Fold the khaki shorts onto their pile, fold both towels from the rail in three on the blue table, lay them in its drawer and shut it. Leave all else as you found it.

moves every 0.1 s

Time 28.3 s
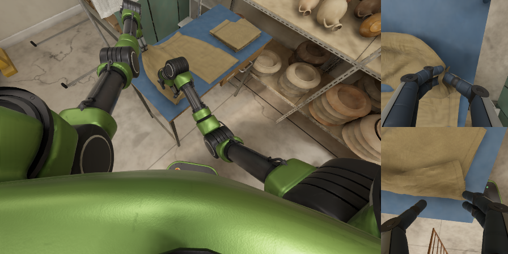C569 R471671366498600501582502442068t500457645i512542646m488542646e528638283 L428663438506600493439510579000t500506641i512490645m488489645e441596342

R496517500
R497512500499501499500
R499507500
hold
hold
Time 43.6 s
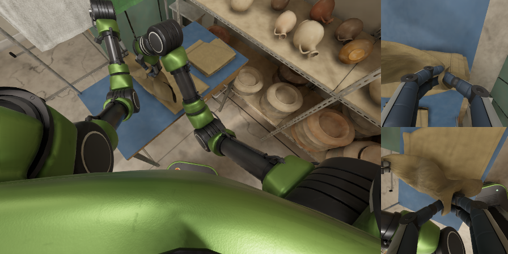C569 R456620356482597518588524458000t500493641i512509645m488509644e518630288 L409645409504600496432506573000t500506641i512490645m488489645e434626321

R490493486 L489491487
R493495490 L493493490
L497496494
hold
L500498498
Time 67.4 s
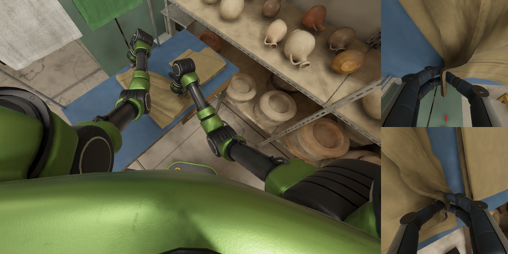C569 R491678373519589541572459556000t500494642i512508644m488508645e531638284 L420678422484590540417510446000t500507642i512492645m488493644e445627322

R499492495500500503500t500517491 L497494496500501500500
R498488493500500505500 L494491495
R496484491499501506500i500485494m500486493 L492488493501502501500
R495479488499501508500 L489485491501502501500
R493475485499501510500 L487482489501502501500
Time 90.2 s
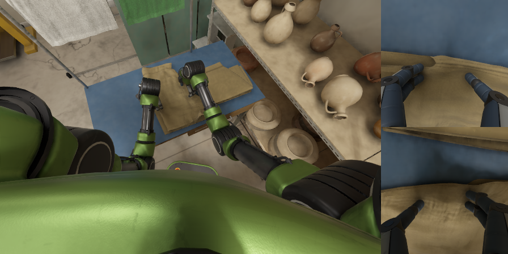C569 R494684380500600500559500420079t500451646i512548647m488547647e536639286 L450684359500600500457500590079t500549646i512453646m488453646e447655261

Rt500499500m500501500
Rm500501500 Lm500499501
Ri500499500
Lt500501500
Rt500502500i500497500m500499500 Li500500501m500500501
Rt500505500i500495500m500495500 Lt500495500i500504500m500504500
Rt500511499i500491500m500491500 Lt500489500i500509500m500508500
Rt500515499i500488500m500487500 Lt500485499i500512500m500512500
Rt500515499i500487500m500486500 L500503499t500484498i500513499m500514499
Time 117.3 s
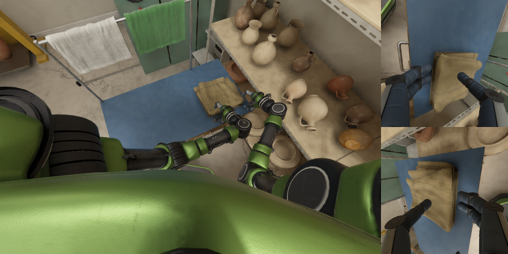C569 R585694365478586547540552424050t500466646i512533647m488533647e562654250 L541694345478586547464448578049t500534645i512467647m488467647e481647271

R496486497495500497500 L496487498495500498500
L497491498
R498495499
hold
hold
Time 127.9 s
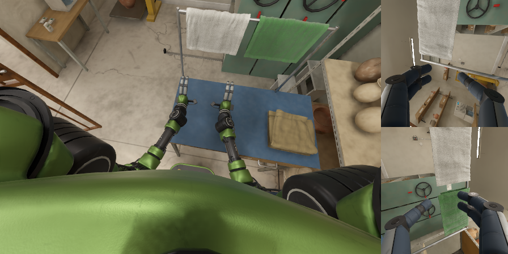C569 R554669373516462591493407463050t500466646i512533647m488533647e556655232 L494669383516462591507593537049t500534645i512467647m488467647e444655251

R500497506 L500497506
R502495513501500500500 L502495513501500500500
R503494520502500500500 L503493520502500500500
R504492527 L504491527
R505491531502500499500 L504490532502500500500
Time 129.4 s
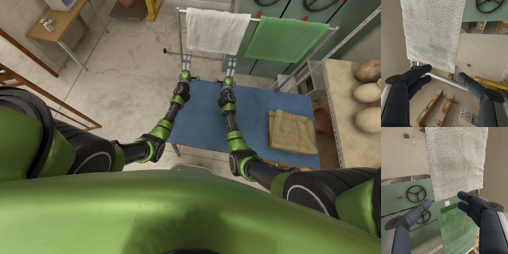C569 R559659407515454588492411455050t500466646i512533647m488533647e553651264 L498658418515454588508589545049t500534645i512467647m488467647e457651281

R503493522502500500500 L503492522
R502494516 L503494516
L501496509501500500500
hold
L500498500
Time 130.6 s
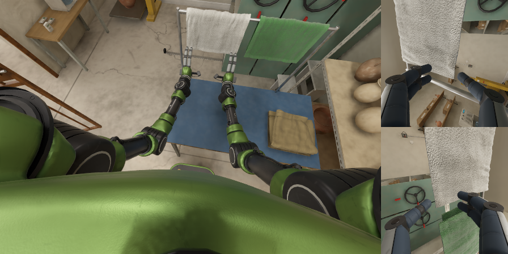C569 R560658413515453587492412454050t500466646i512533647m488533647e554648272 L499657424515453587508588546049t500534645i512467647m488467647e459648288

R503498510 L503497509
R504499512 L503497511
R504498512 L503497511
R503499510 L502497510
R503498508t500501500i500499500m500499500 L502498508
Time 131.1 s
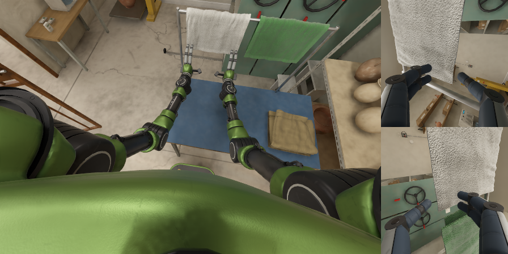C569 R561658417515453587492412454050t500466646i512533647m488533647e554646277 L501656427515453587508588546049t500534645i512467647m488467647e461646292

R502497505t500504499i500497499m500496499 L501496505t500496499i500503499m500503499
R501496503t500504500i500496500m500496500 L501496502t500497500i500503500m500503500
R501494501t500505499i500496499m500496499 L500495501t500495500i500504500m500504500
R500494500t500511497i500491498m500492498 L500494500t500489498i500509499m500509499
R500494500t500501500i500499500m500499500 L500494500t500498500i500501500m500501500
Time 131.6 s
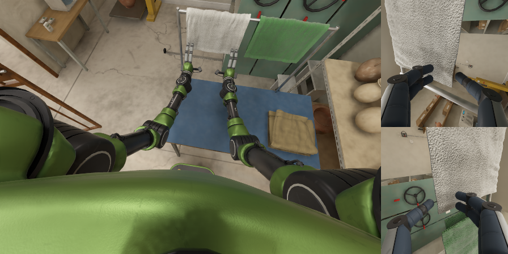C569 R562656419515453587492412454037t500473644i512527646m488527646e554645279 L501655430515453587508588546038t500528645i512472646m488472646e461645294

R500494500t500506499i500495500m500495500 L500494500t500493499i500506499m500506499
R500494500t500500501i500499501m500499501 L500494500t500499501i500502501m500502501
R500494500t500504500i500497500m500497500 L500494500t500495499i500504499m500504499
Rt500512497i500491498m500491498 Lt500488497i500510498m500510498
Rt500515495i500488497m500488497 Lt500499500i500502500m500501500
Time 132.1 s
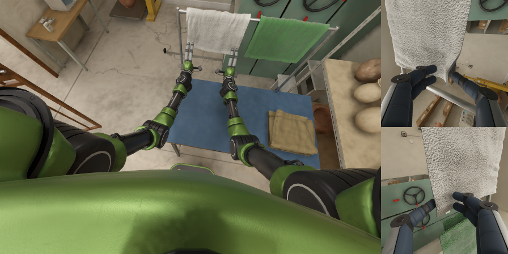C569 R562655420515453587492412454029t500477644i512524646m488523646e554645279 L501654430515453587508588546027t500522644i512477646m488477646e461645294

Rt500511497 Lt500505502i500498501m500498501
R500498499t500504499i500495499m500495499 Lt500505502i500497501m500497501
Rt500499502i500499501m500499501 Lt500498500i500501500m500501500
Rt500497503i500501502m500501502 L500498500t500499501i500501501m500501501
Rt500496503i500502502m500502502 Lt500497499i500502500m500502500
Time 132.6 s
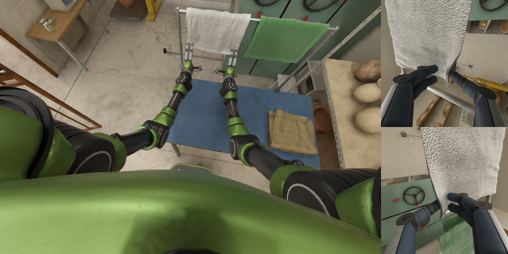C569 R562655420515453587492412454008t500488642i512514645m488513645e554645279 L501653430515453587508588546024t500520645i512479646m488479646e461645294

Lt500499501i500502501m500502501
R500498500t500497501i500502501m500502501 Lt500497499i500502499m500502499
Rt500496501i500502501m500502501 Lt500492497i500506498m500506498
Rt500496501i500503501m500503501 L499499499t500499500i500502500m500502500
R500499499t500497501 Lt500497500i500503500m500503500
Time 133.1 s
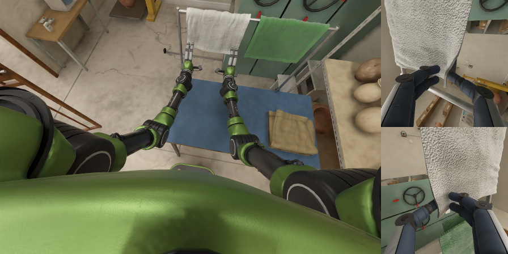C569 R562655420515453587492412454017t500482645i512517646m488517647e554644279 L501653431515453587508588546015t500516644i512484646m488483646e461645294

Ri500501500m500501500 Lt500502502i500500501m500500501
R501499499t500503499i500497499m500496499 L500499499t500499500i500501500m500501500
Rt500508497i500493498m500493498 L500499500t500494498i500505499m500505499
Rt500512496i500490497m500490497 Lt500499500i500501500m500501500
Rt500509497 Lt500503501i500499501m500500501
Rt500504499i500496499m500496499 Lt500504502i500498501m500498501
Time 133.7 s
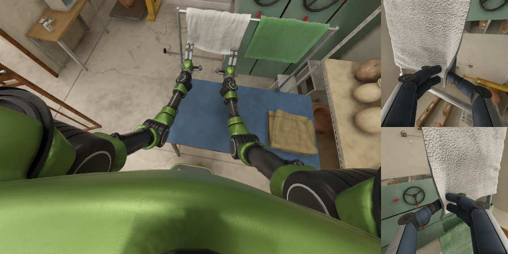C569 R562655420515453587492412454001t500491642i512510644m488509644e554644279 L501653431515453587508588546011t500514644i512486646m488486646e461645295

Rt500500501i500499500m500499500
Rt500501500i500498500m500498500 Lt500499500i500501500m500501500
R500499500 L500498499t500494498i500505499m500505499
Rt500501500 Lt500497499i500502499m500502499
Ri500499500 Lt500494498i500504499m500504499
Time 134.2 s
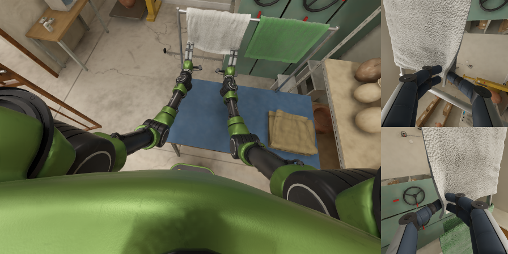C569 R562655421515453587492412454001t500491643i512509645m488509645e554644280 L501653431515453587508588546008t500513644i512488646m488488646e461645295

Rt500500501m500499500 Lt500500501i500501500m500501500
Rt500499501i500500501m500500501 Lt500497499i500503499m500503499
Rt500500501i500499500m500499500 Lt500501501i500501501m500501501
Rt500505498i500495498m500495498 Lt500497499i500502500m500502500
R500498499t500507497i500494498m500493498 Lt500491497i500506498m500506498
Rm500494498 L499499500t500488495i500509496m500509496
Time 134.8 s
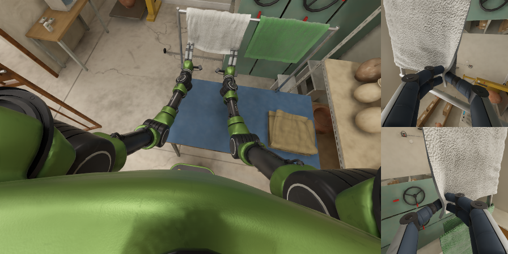C569 R562655421515453587492412454000t500491643i512509645m488508646e554644280 L502653431515453587508588546000t500508643i512491645m488491645e462645295

Rt500507497i500494498m500493498 Lt500488494i500510496m500510496
Rt500515493i500488495m500487495 Lt500482490i500515493m500515493
Rt500520489i500484493m500484492 L500498499t500482490i500516493m500515493
Rm500484492 Lt500482490m500515493
Ri500484493m500483492 L500498498i500515493
Lt500482490
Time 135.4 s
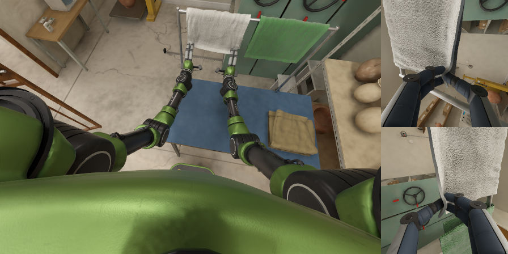C569 R562655421515453587492412454000t500492643i512507645m488507645e554644280 L502653431515453587508588546000t500506642i512493645m488494644e462644295

hold
hold
Ri500484492
hold
hold
R500498498
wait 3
R500498496 L499497496
R499497492499499500500 L499497492499500500500
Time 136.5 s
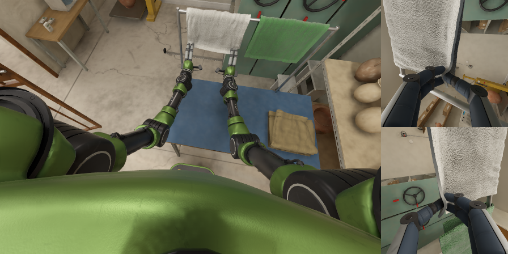C569 R562655421515453587492412454000t500492643i512507645m488507646e554644280 L501653431515453587508588546000t500505642i512493645m488494644e462644295

R498496487 L498497486498500500500
R497495481498500500500 L497496481
R496493476498500500500 L495495475497500500500
R494492470497500501500 L495494470497500500500
R493490465496500501500 L494493465496500501500
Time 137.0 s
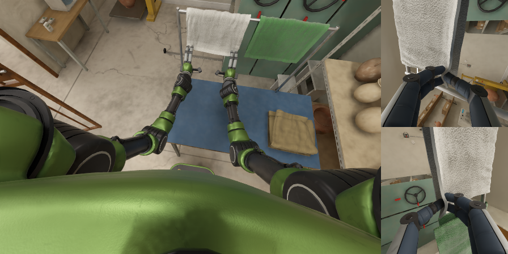C569 R561653414515456588492410456000t500492643i512507645m488507645e554648271 L500652424515456588508590543000t500505642i512493645m488494644e459648287

R492489461495500501500 L494492461496500501500
R492488458495500501500 L493491458495500501500
R492488457495500501500 L493490456495500501500
R492488456495500501500 L493489456495500500500
R492488456495500501500m500484492 L493488456495500501500i500515493
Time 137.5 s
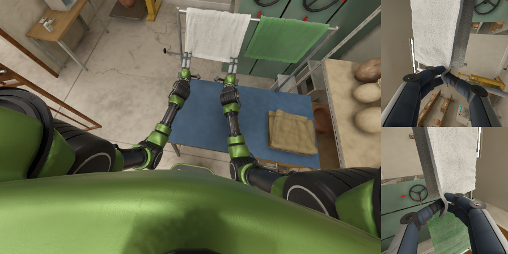C569 R558649399516462591494407463000t500492643i512507645m488507645e554653255 L498649409516462591506593537000t500505642i512493645m488494644e453653272

R492487457495500501500 L493488457495500501500
R492486457495500501500 L492487457495500501500
R493486457495500500500 L492487458495500501500
R493486457495500500500 L492486458495500501500
R492486457495500500500 L492485457495500501500
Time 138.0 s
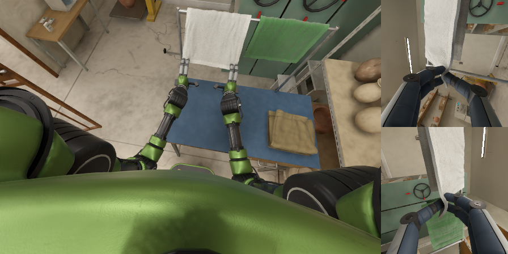C569 R555645384516469594495405469000t500492643i512507645m488507645e555655240 L495645395516469594505595531000t500505642i512493645m488494644e447655258

R493486457495500501500 L492485457495500501500
R492486457495500501500 L492486457495500500500
R492486457495500501500 L492486457495500500500
R492486457495500501500 L492487457495500500500
R492487456495500501500 L492487456495500501500
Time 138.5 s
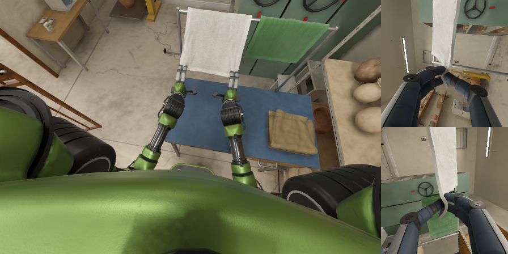C569 R551640367517477596496403477000t500493643i512507645m488507645e557654226 L491640377517477596504597523000t500505642i512494645m488494644e441654246

R492488456495500501500 L492488456495500501500
R492488457496500501500 L492488457495500501500
R493489460496500501500 L492489460496500501500
R493490463496500501500 L492490464497500501500
R494492468 L493492469497500501500
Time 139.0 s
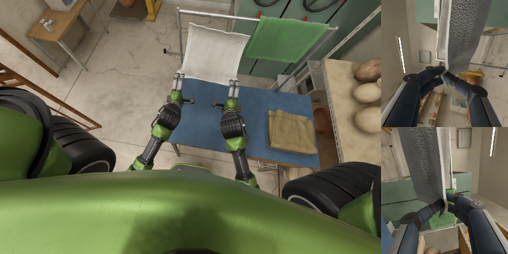C569 R548636351517483597497401483000t500493643i512507645m488507645e562652215 L488636361517483597503599517000t500505642i512494645m488494645e432651235

R495494474497500500500 L495493474
R496495480 L496495480498500500500
R498496486 L497496485
R499497491
hold
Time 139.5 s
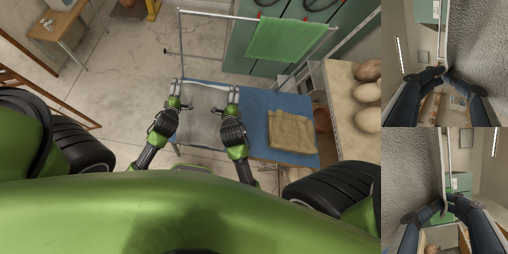C569 R547634343517486598497401486000t500493643i512507645m488507645e566650209 L487634354517486597502599514000t500505642i512494645m488494645e427649231

hold
hold
hold
hold
R499500500 L500500499
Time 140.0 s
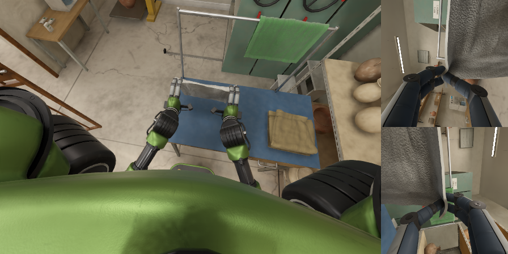C569 R547634343517486598497401486000t500493643i512507645m488507645e566650209 L487634353517486597503599514000t500505642i512494645m488494645e427649230

hold
L501500500
hold
L500500500
hold
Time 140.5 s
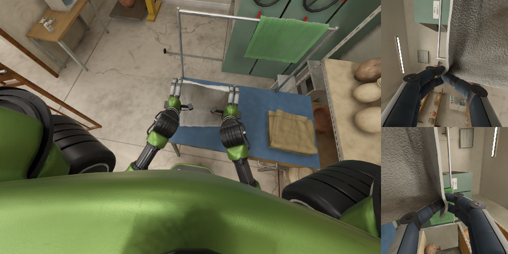C569 R547634343517486598497401486000t500493643i512507645m488507645e566650209 L487634354517486597503599514000t500505642i512494645m488494645e427649231

R500500499
hold
hold
R500496499e500496500 L500496499e500496501
R500488500e500489500 L500488499e500489501
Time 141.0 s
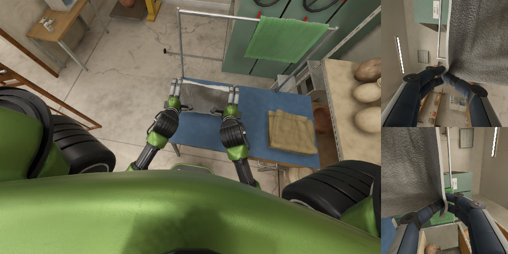C569 R547634343517486598497401486000t500493643i512507645m488507645e566650209 L487634353517486598503599514000t500505642i512494645m488494645e427649230

R500478500e499481501 L500478499e500481501
R500469499e499475502 L500469499e501476502
R500467499e499473502 L500467499e501473502
R500468499e499472501 L500468499e501472502
R500470499e500472501 L500470499e501472501
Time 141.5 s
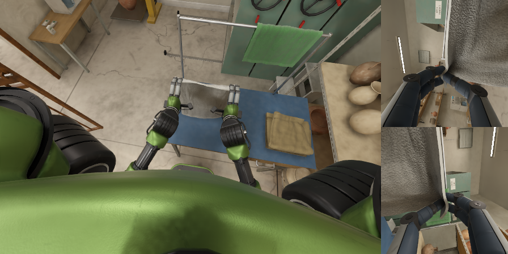C569 R547632343517486598497401486000t500493643i512507645m488507645e566650210 L487632353517486597503599514000t500505642i512494645m488494645e427650231

R500472499e500472500 L500472499e500472501
R500472499e500472500 L500473499e500472500
R500475499e500472499 L500475499e500472500
R500481499e501474498 L500481500e499474498
hold
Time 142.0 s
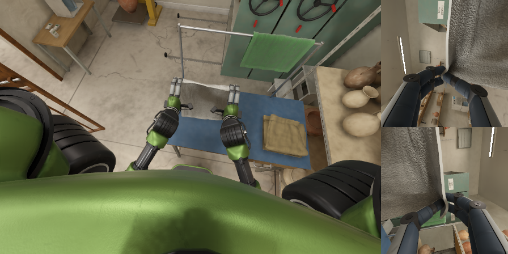C569 R547633343517486598497401486000t500493643i512507645m488507645e566650209 L487633353517486598503599514000t500505642i512494645m488494645e427649231

hold
hold
hold
L500499499
hold
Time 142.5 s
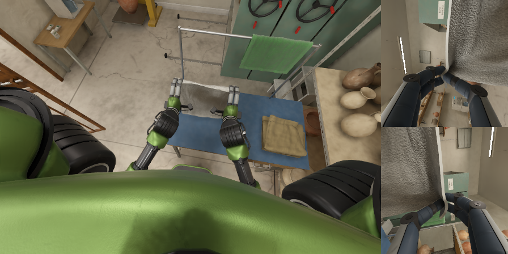C569 R547634343517486598497401486000t500493643i512507645m488507645e566650209 L487634354517486597503599514000t500505642i512494645m488494645e427649231

hold
hold
hold
hold
hold
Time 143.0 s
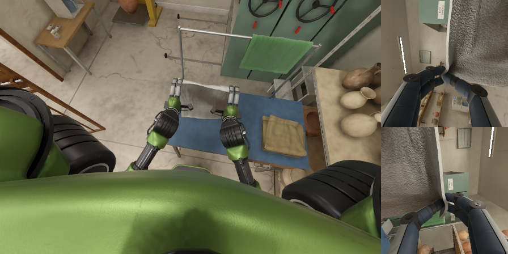C569 R547634343517486598497401486000t500493643i512507645m488507645e566650209 L487634353517486597503599514000t500505642i512494645m488494645e427649231

hold
hold
hold
hold
hold
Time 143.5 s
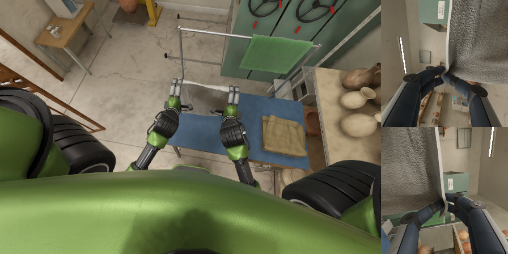C569 R547634343517486598497401486000t500493643i512507645m488507645e566650209 L487634353517486597503599514000t500505642i512494645m488494645e427649231

hold
hold
hold
hold
hold
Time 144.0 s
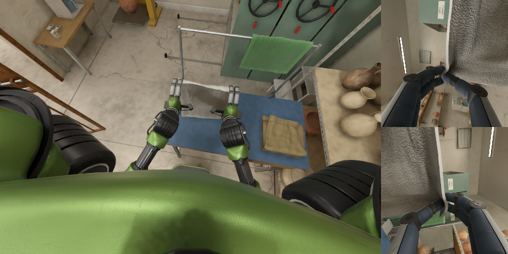C569 R547634343517486598497401486000t500493643i512507645m488507645e566650209 L487634353517486597503599514000t500505642i512494645m488494645e427649231

hold
hold
hold
hold
hold
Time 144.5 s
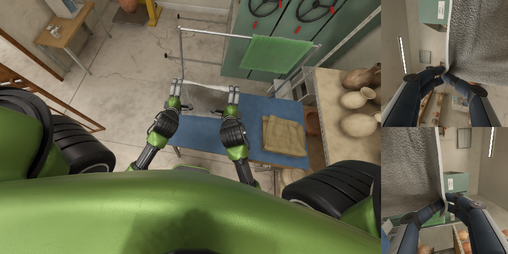C569 R547634343517486598497401486000t500493643i512507645m488507645e566650209 L487634353517486597503599514000t500505642i512494645m488494645e427649231

hold
hold
hold
hold
hold
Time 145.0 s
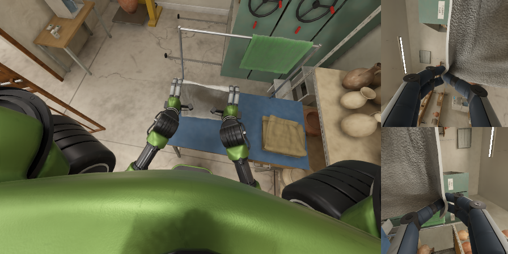C569 R547634343517486598497401486000t500493643i512507645m488507645e566650209 L487634353517486597503599514000t500505642i512494645m488494645e427649231

hold
hold
hold
hold
hold
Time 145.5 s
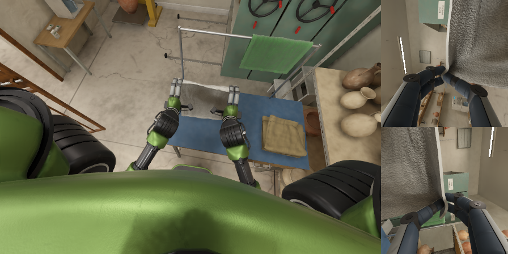C569 R547634343517486598497401486000t500493643i512507645m488507645e566650209 L487634353517486597503599514000t500505642i512494645m488494645e427649231

hold
hold
hold
hold
hold
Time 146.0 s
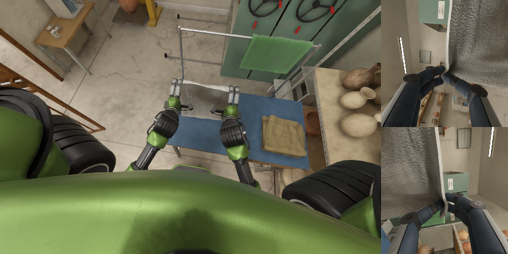C569 R547634343517486598497401486000t500493643i512507645m488507645e566650209 L487634353517486597503599514000t500505642i512494645m488494645e427649231

hold
hold
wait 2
R498501498 L497501497
R495503496 L495503495
R491506492 L491506492
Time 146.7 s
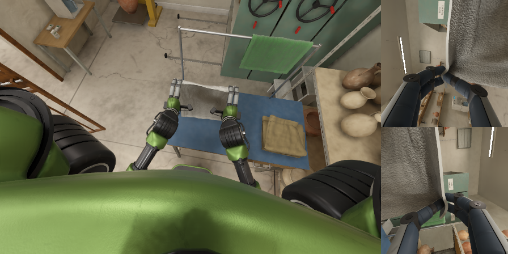C569 R546634343517486598497401486000t500493643i512507645m488507645e566650209 L486635353517486597503599514000t500505642i512494645m488494645e427649230

R489509489 L488508489
R487512486 L486511487
R487514485 L486513485
R487515486 L487515485499500500500
R489515487499500501500 L489516486
